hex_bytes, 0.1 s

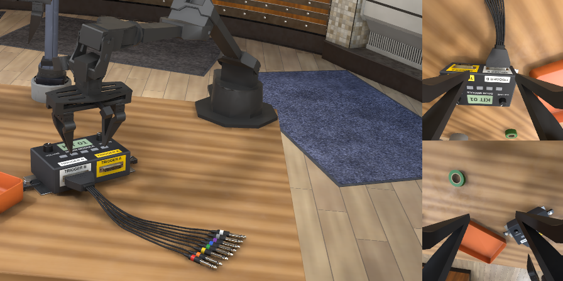R -368 361 1235, -7 100 3, 99 6 14, 66. L -184 492 1048, -8 99 8, -78 -1 -62, 66. Camera 1398, 3 41 91, 100 -9 0

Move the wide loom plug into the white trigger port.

8008008008008008000007FF78B74680D7FD7F600A
